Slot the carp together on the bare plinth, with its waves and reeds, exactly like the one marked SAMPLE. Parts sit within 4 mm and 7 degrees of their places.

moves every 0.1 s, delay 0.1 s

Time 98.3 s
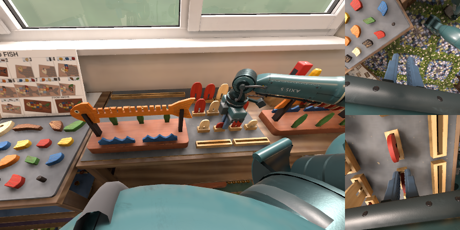C545 R559604335500600499506499400011e620537294 L400547269499600501572502431017e371524207 E476545

hold
R500500500500500500497
hold
hold
R500500500500500500505
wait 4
R500489500
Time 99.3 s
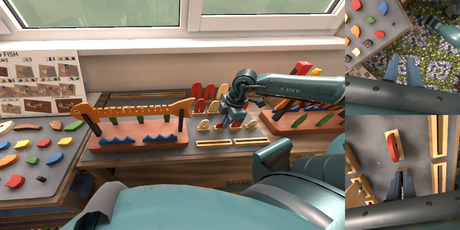C545 R559604335500600499506499400006e620537294 L400547269499600501572502431017e371524207 E476545

R499478500500499500500
R496470499500493500500
R492469499500486500500
R487468499500482500500
R483468499500482500500
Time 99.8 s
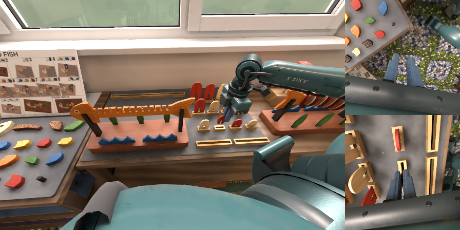C545 R556590335499600500522500402006e619535295 L400547269499600501572502431017e371524207 E476545

R481468499500482500500
R480469498499482500500
R479470498499482500500
R479470499500482500500
R479471499500482500500
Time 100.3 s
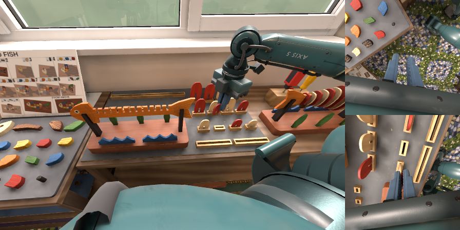C545 R546574334500600499552500415006e613527303 L400547269499600501572502431017e371524207 E476545

R479471499500481500500e484478513
R479471499500481500500e483477512
R479470498500482500500e482480512
R478470498500483500500
R478471498500484500500
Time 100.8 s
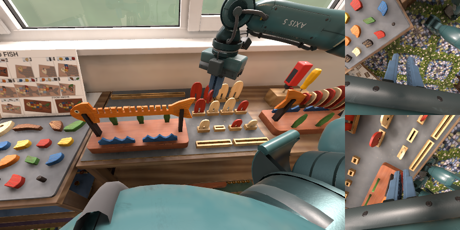C545 R535558334500600499578500437006e604517310 L400547269499600501572502431017e371524207 E476545

R480479499500486500500
R481488499500487501500
R479496499500486501500
R475499498500485500500
R470500497500485500500
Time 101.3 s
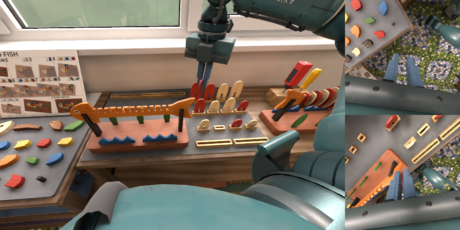C545 R524552333500600499591500459006e594511315 L400547269499600501572502431017e371524207 E476545

R467501497500485500500e473489512
R467504498500484501500e472490511
R467507498500483501500
R467510498500482501500
R468512498500483500500
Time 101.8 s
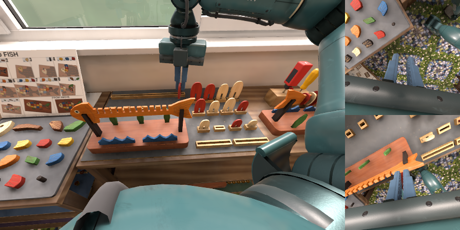C545 R506554332500600499599500488006e580508322 L400547269499600501572502431017e371524207 E476545

R476515498500485500500
R485515499500488501500
R493510499501493501500
hold
hold
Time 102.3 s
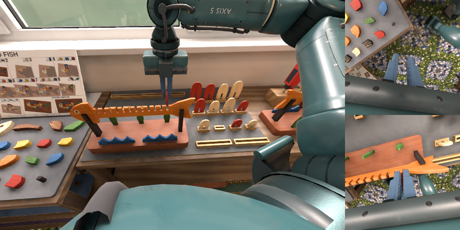C545 R499560332499600500600501506006e573509325 L400547269499600501572502431017e371524207 E476545

hold
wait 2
R501503503500499500500
R501507504499499499500
R501514503
R500519501
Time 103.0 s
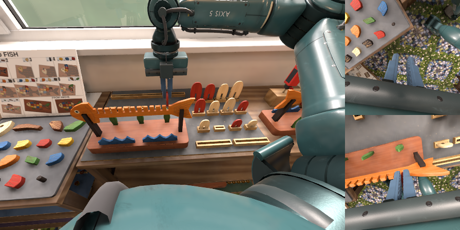C545 R499563333500600499600500506006e573511325 L400547269499600501572502431017e371524207 E476545

R500520500
R500519500e501504501
R500517500
R500514500
hold
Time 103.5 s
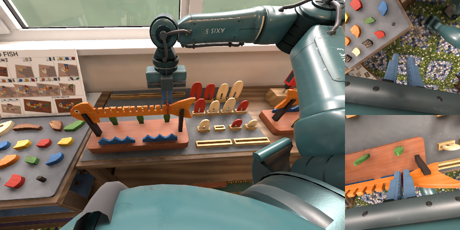C545 R499572333500600499600500506006e573513326 L400547269499600501572502431017e371524207 E476545

hold
R500500500
hold
R500501500500500500510
R500500500500500500507
hold
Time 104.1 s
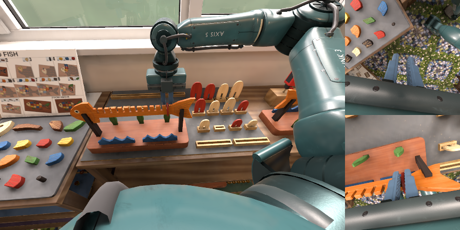C545 R499572333500600499600500506013e573514326 L400547269499600501572502431017e371524207 E476545

hold
R500498500
R500489500
R500479500
R501471500501504500500
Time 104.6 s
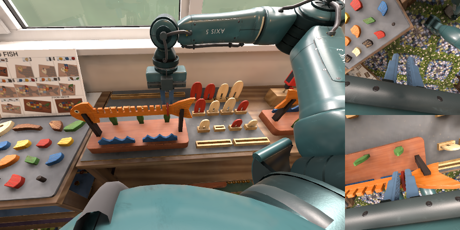C545 R499568333500600499600500506013e573512326 L400547269499600501572502431017e371524207 E476545

R504469500500508500513
R513476501500511500500
R522485502500513500500
R528492502500514500500e525498490
R531495502500514500500
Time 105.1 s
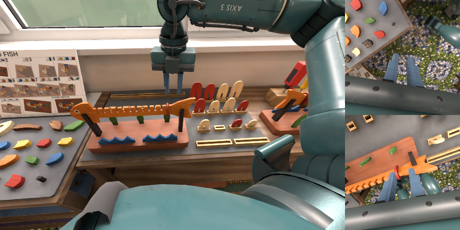C545 R507557333500600499599500486026e581509322 L400547269499600501572502431017e371524207 E476545

R537498502500514500500
R542500503500515499500
R541500503500515499500
R538500503500514499500
R534503502500514500500
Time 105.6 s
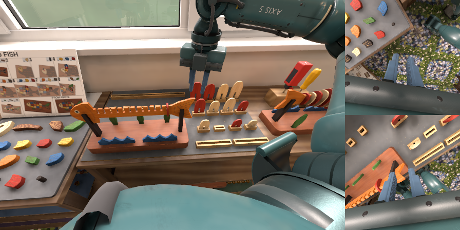C545 R527557334500600500592500461026e598515314 L400547269499600501572502431017e371524207 E476545

R534508502500514500500
R538512502499515500500
R542515503500517499500
R545516503500518499500
R546516503500518500500
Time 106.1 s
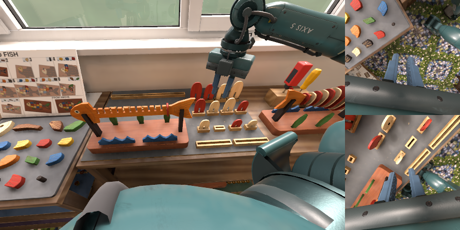C545 R547563335500600499577500436026e613526303 L400547269499600501572502431017e371524207 E476545

R546516503500518500500
R546516503500519499500
R545516504500519499500
R545516504500518499500
R546517503500519500500e511524471
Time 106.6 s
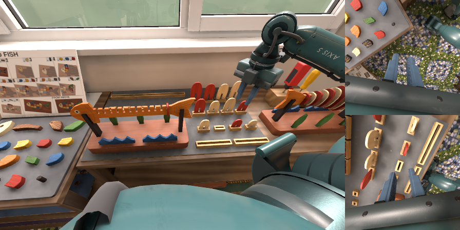C545 R571572337500600499552499415026e623538288 L400547269499600501572502431017e371524207 E476545

R545516503500519500500
R544517503500518500500
R542519502500518499500
R531526502500518499500
R519532502500518499500
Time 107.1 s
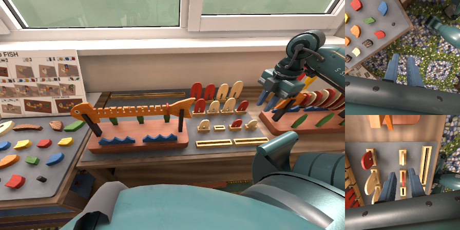C545 R592582338499600499521499402026e627547275 L400547269499600501572502431017e371524207 E476545

R509532501500514499500e501509491
R503527500501510500500e501507492
R500515500e500502497
Re500500499
R500500500500500500500
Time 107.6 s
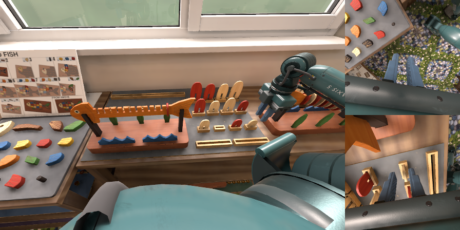C545 R595593338499600499506499400026e628549272 L400547269499600501572502431017e371524207 E476545

hold
R500501500
R499510499
R498520499500500499495
R499523499
R499520500500500500496
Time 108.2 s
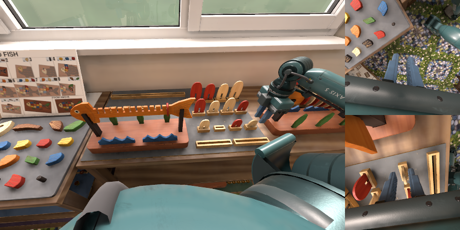C545 R594599337500600499505499400021e628549271 L400547269499600501572502431017e371524207 E476545

R500512500
hold
hold
R500500499500500500495
hold
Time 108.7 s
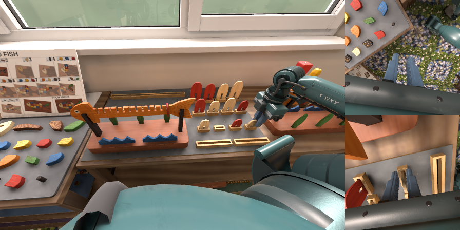C545 R594603337500600499505499400012e628549271 L400547269499600501572502431017e371524207 E476545

R500500500500500500497
hold
R500500500500500500497
hold
hold
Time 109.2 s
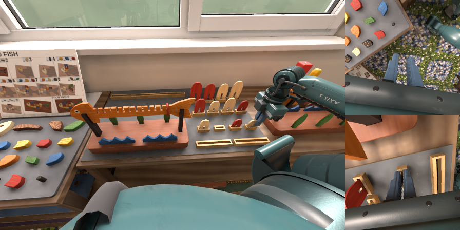C545 R594603337500600499505499400005e628549271 L400547269499600501572502431017e371524207 E476545

hold
R500489500e499503501
R500476500500498500505e499503502
R500464501500493500500e499499505
R498458500500487500500e499498507
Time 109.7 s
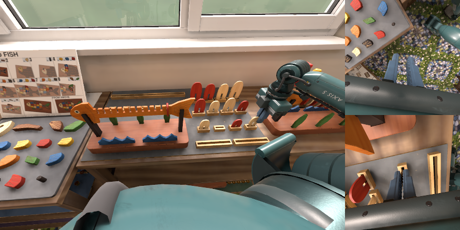C545 R594594337500600499509499400005e627550271 L400547269499600501572502431017e371524207 E476545

R491456500500483500500
R483460499499482500500
R470467498499481500500
R458474497500481500500
R452477497500481500500
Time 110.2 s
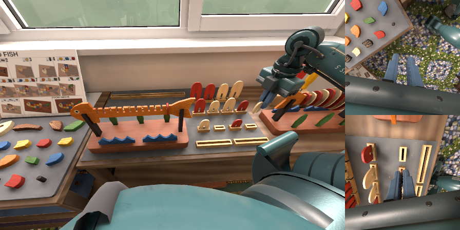C545 R583575337500600499541499409005e626543281 L400547269499600501572502431017e371524207 E476545

R451478497500481500500
R451478497500481501500
R451478497500481501500
R452478497499481501500
R452478497499481500500e476468530
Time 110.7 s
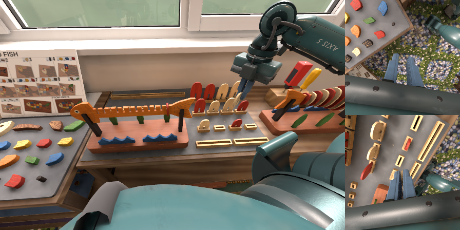C545 R558563335500600499569499428005e617530297 L400547269499600501572502431017e371524207 E476545

R452478497500481500500e473466528
R452477497501482501500
R451479497500482501500
R451480497500482501500
R454486497500483500500
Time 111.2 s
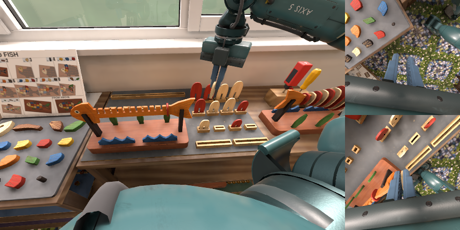C545 R532552334500600500589499455005e601514312 L400547269499600501572502431017e371524207 E476545

R458493497500484500500e465481517
R459498498500484501500e467484514
R459501498500485501500e467487513
R460505497500486501500
R461509497500486500500
